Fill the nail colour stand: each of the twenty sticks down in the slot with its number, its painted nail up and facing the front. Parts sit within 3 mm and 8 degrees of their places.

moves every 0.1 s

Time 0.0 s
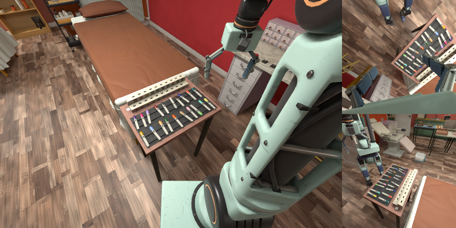C552 R548587364500600501400500501138e530499280

hold
B501499502
B502495507
B504490513
B506485519
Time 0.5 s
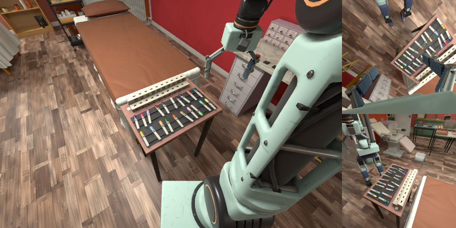C552 R548587365500600501400500501138e530499280

B507481526
B509477532
B511474537
B513471541
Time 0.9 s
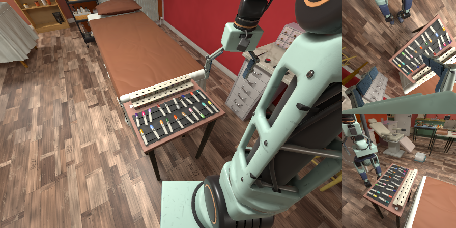C552 R548587365500600501400500501138e530499280

B514468545
B515465548
B516465550
B516464552
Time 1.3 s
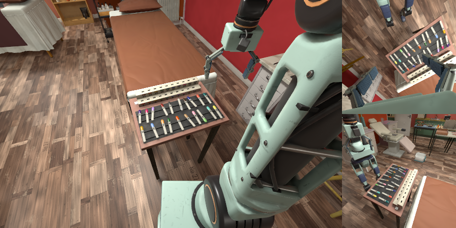C552 R548587365500600501400500501138e530499280

B516464551
B516463551
B516465549
B515466548
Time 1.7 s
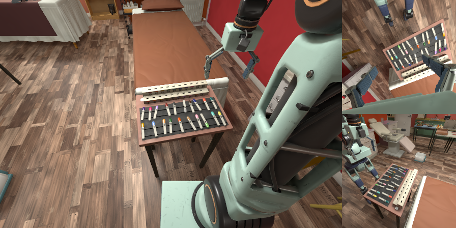C552 R548587365500600501400500501138e530499280

B514468545
B512471541
B511474536
B509478530
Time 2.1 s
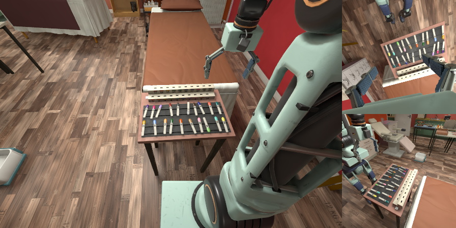C552 R548587365500600501400500501138e530499280

B507483524
B506487519
B504491512
B502496506
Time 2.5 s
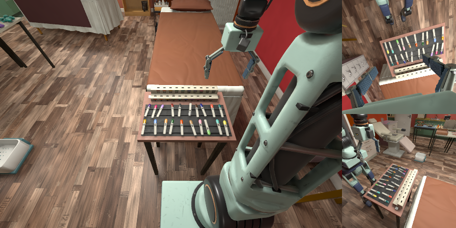C552 R548587365500600501400500501138e530499280

hold
hold
hold
hold
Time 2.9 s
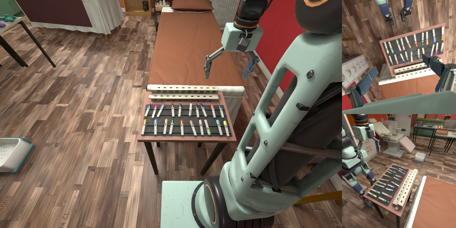C552 R548587365500600501400500501138e530499280

R499504502499500500460
R498510504498500500460
R497519508496500500460
R496527511495500500460
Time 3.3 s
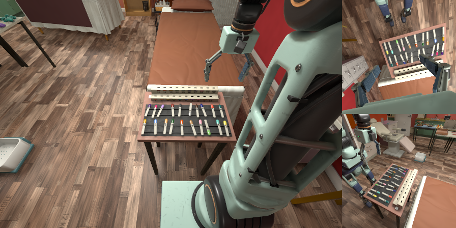C552 R548591366500600497400500501119e529500285

R495533513495500500460
R494535514495500500460
R494536514496500500460
R494536514496500500460
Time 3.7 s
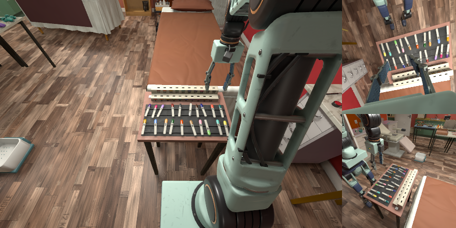C552 R545606372499599490400500501061e528506299

R494536514495500500465
R494536515495500500500
R493537515495500500500
R494536514496500500500
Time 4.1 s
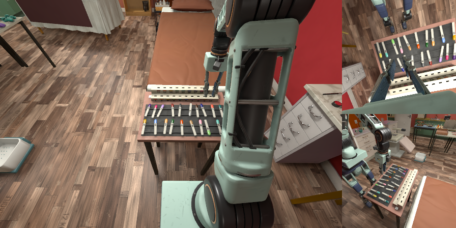C552 R542622379499598481400500501026e527515314

R494536514496500500500
R494536514496500500500
R494536514496500500500
R494537514495501500500
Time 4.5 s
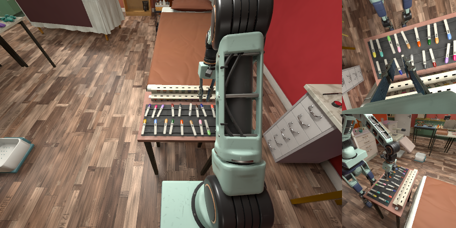C552 R540638385499597474400500501026e526527328

R494537514495501500500
R494539514496500500500
R495538513496500500500
R496537511496500500500
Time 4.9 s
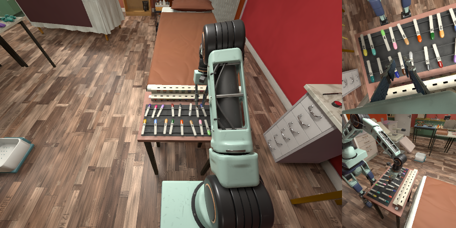C552 R537654391499594466400500502026e526544340

R497529508497500500500
R498520505498500500500
R499510502
hold
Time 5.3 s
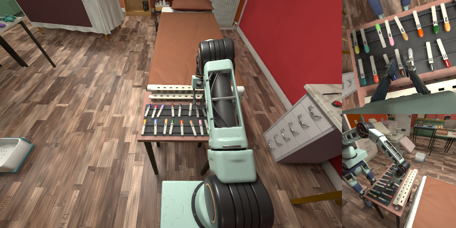C552 R536664393499593462400500502026e527555344

R500500500
hold
hold
R500508499501500500500
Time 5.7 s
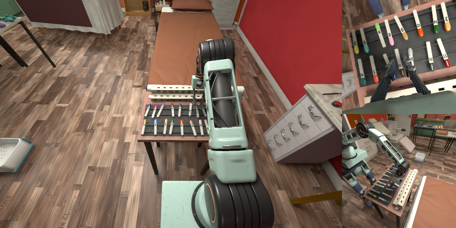C552 R536664393499593463400500502026e527554344

R501515498
R501517498501500501500
R501513499
R500507499
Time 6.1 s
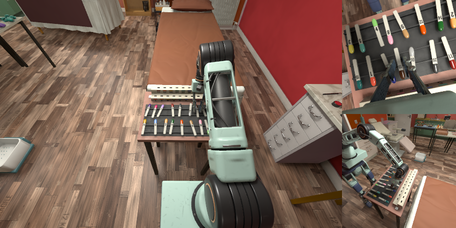C552 R537670392498593464400499502026e527557345

hold
hold
R500500500500500500482
hold
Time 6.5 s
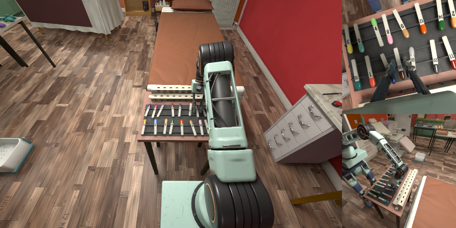C552 R537671392498593464400499502026e527557345

hold
hold
hold
hold
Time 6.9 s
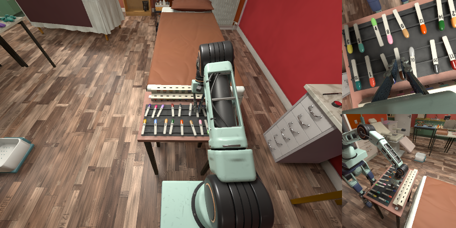C552 R537671392498593464400499502013e527557345

R500499500500500500495
hold
R500500500
hold
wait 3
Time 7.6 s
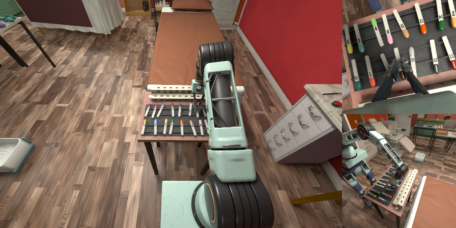C552 R537671392498593464400499502013e527557345

R500494500503500500500
R501488500507500500500
R502478502512500499500
R504472505517499499500
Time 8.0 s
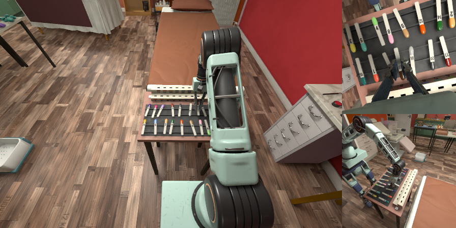C552 R537664393499597477400499501013e527547341

R507474510519499500500
R509478514519500500500
R511480516518500500500e502471478
R511480516518500499500e503474478
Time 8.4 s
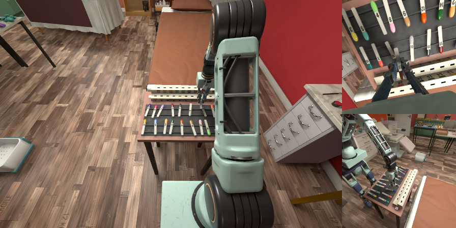C552 R541654399499600505400499501013e528530330

R511479516519500499500e508475478
R512479516519500500500e511477478
R511480516519500500500e515480479
R511484515519500500500e519485481
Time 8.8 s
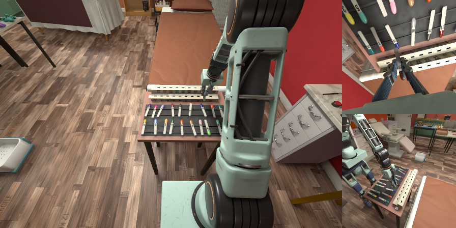C552 R546646406500594534400500501013e532520321

R511486515520500500500
R511490514519500500500
R511493514519499500500
R511496516519499499500
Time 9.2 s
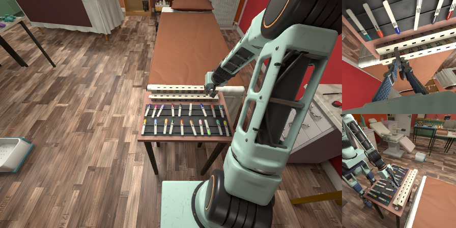C552 R552641412501581559400501501013e546517315

R511497519519500500500
R510498522520500500500
R510498525521499500500
R508500526520499500500
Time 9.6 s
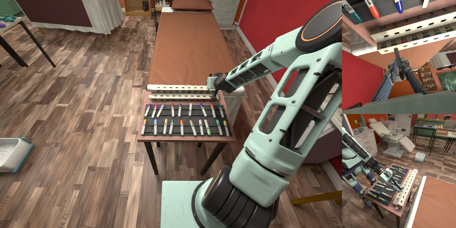C552 R556641422502561579400502501013e568526314

R505503521520500501500
R502506513519500500500
R501508505517499500500
R499509501512499500500
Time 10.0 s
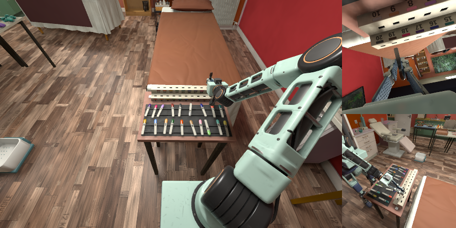C552 R558643426502539592400502501013e582543318

R499508500506500500500
R500507500502500500500
R500505500
hold
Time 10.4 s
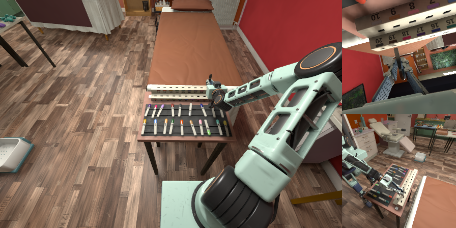C552 R558645426502536593400502501013e585548319

hold
hold
R500502500
R501504500499500501500
R502505501
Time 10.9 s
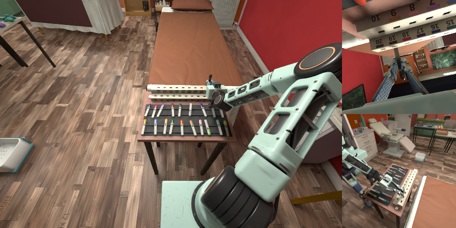C552 R558646426502536593400501501013e585549320

R502505501
R501506500
R500506500
R500507499
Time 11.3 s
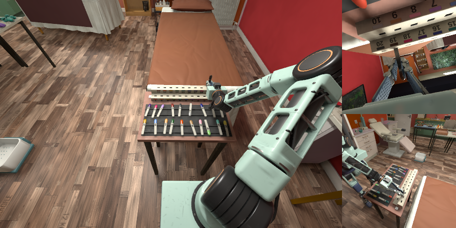C552 R558648427502535594400501501013e586551320

R500509499
R500507499
R500506499
R500506499
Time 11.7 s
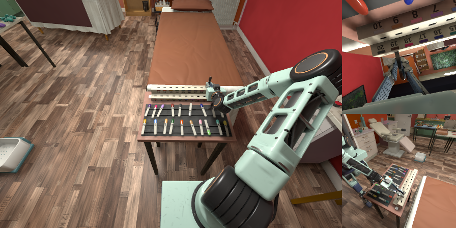C552 R558651427502536593400501501013e586553321

R500506499
R500504499
R500504499
hold
hold
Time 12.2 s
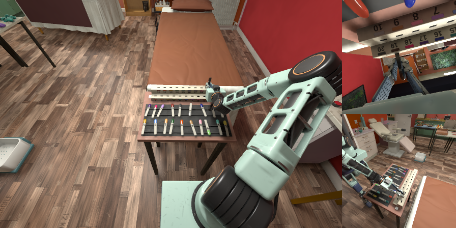C552 R558652427502535593400501501013e586554322

R500502499
R500501499499500501514
hold
R500500499
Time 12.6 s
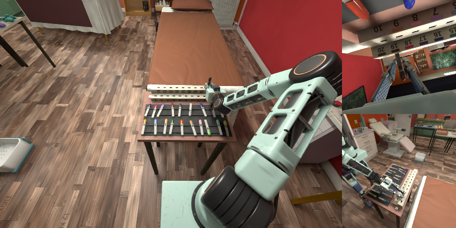C552 R558652426501536593400500501027e586554321

hold
hold
R500498496499500500500
R500497491497500499500
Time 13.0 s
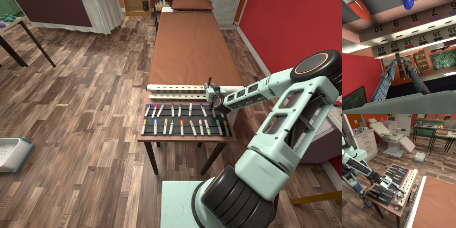C552 R558652425501537593400500501027e586553321

R500495485492500499500
R499494481486499499500
R498495480483498499500
R497499481482498499500
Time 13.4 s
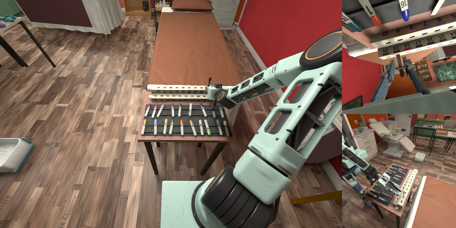C552 R558650417500555583400502499027e581539317

R496503484481498498500
R495505485481499498500
R495504485481499499500
R496505485481499499500
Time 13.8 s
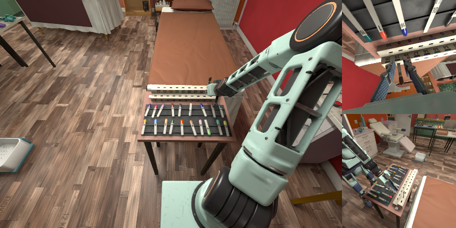C552 R555652410499576565400503496027e566527316

R495505485481498499500
R494505485481498498500
R495505486481499498500
R495505486481499498500
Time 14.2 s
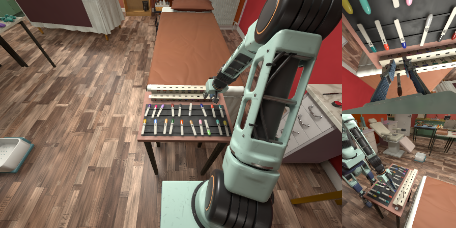C552 R553654404499591541400502493027e547522320

R496505486481499498500
R496506485481498498500
R495507485481498498500
R495507485481499498500
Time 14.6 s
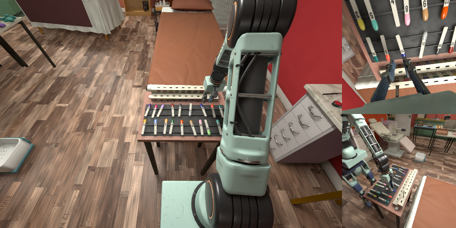C552 R550656398500599515401502489027e535525325

R495508485481499498500
R495509485481498499500
R495512487481498499500
R496515489482499498500
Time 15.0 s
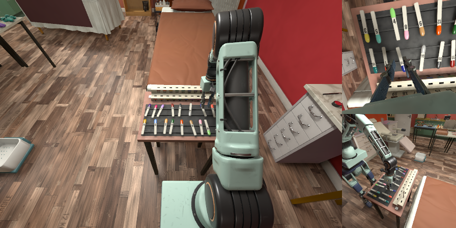C552 R548660392502599486401500486027e531535334

R497515493484499498500
R498511496487499499500
R499507498492499500500
hold
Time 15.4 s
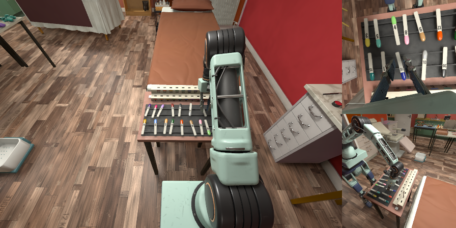C552 R547665390504595471401499485027e529547341

hold
hold
R500501501
hold
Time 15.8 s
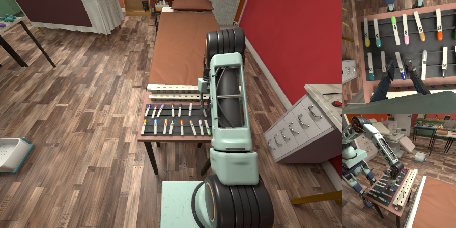C552 R547665391504596471401499485027e530547341

R500501500
R500507500501500500500
R500514501501499500500
R500515501
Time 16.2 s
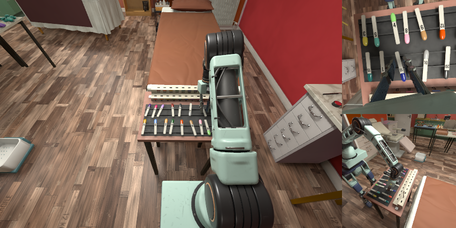C552 R547669391504596472401499484027e530548342

R500511502
R500505501501500500500
hold
R500500499
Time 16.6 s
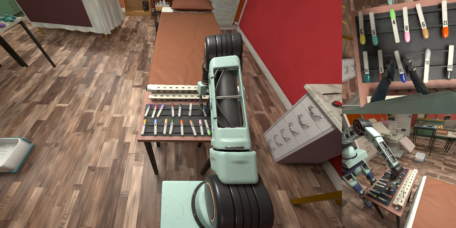C552 R547671391504596472401499484027e530550343

R500500500500500500482
hold
hold
hold
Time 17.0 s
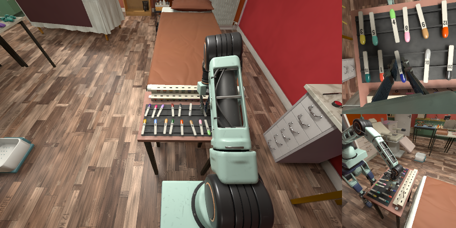C552 R547671391504596472401499484013e530550343

hold
hold
R500500500500500500495
hold
hold
